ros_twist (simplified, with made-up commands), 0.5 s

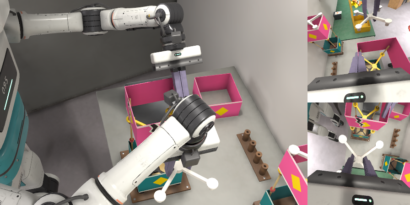R 560 -184 368, -4 16 -99, 98 22 -1, 34. L 597 7 349, 15 -68 -72, -98 -22 0, 0. Base. Camera 471 -646 1170, 4 64 -77, 100 -5 1

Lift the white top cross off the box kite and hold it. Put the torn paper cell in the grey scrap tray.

right_twist: {linear: {x: 0.016, y: -0.032, z: 0.003}, angular: {x: 0.00, y: 0.00, z: 0.00}}
right_gripper: {position: 0.001}
left_twist: {linear: {x: 0.006, y: 0.052, z: 0.170}, angular: {x: 0.00, y: 0.00, z: 0.10}}
left_gripper: {position: 0.000}
cmd_vel: {linear: {x: 0.000, y: 0.000}, angular: {z: 0.000}}
